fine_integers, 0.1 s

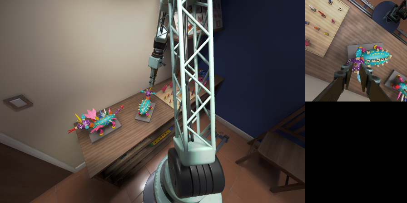R 672 -335 288, 2 21 -98, -40 90 19, 23. Camera 44 159 833, 56 -45 -70, -63 -78 0
67189,-33493,28805,-6194,29990,3174,2341

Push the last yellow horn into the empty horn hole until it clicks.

66674,-35299,30334,-5911,30038,3177,2843
